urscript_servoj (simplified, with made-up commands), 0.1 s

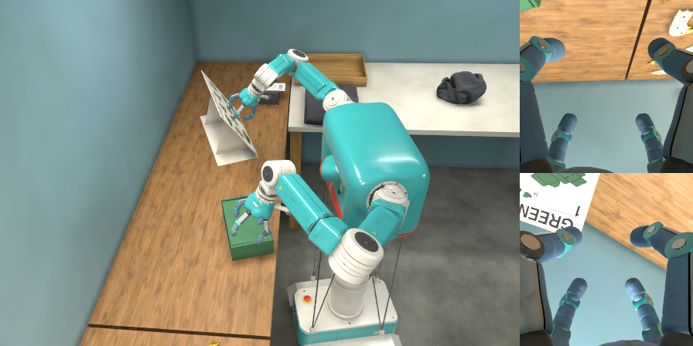R joints 57 86 -27 132 76 -101 -6, 419 -383 1135, 51 -24 -82, 47 88 4, 57, tips 0 -36 123, 35 0 123, 0 35 123, -36 0 124. L joints 105 78 -74 122 96 -84 13, 440 250 1169, 42 0 -91, -52 82 -25, 90, tips 0 52 124, 51 0 123, 0 -51 123, -52 0 123. Torso joints 462. Base. Camera 462 1056 2102, -6 -74 -67, -99 11 -4
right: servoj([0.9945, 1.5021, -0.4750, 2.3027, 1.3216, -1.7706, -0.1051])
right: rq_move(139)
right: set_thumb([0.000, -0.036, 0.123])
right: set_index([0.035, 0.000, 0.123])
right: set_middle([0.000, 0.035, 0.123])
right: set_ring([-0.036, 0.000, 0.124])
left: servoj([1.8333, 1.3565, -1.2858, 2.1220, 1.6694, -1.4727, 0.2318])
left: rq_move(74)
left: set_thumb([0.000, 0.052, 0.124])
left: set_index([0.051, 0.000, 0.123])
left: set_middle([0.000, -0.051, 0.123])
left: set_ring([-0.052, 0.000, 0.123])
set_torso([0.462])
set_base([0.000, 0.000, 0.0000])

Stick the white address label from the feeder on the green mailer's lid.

right: servoj([0.7641, 1.7480, -0.4215, 2.3567, 1.2421, -1.5505, -0.2145])
right: rq_move(182)
right: set_thumb([0.000, -0.023, 0.123])
right: set_index([0.023, 0.000, 0.123])
right: set_middle([0.000, 0.023, 0.123])
right: set_ring([-0.023, 0.000, 0.124])
left: servoj([1.8317, 1.3587, -1.2862, 2.1235, 1.6683, -1.4708, 0.2310])
left: rq_move(73)
left: set_index([0.051, 0.000, 0.124])
left: set_middle([0.000, -0.052, 0.123])
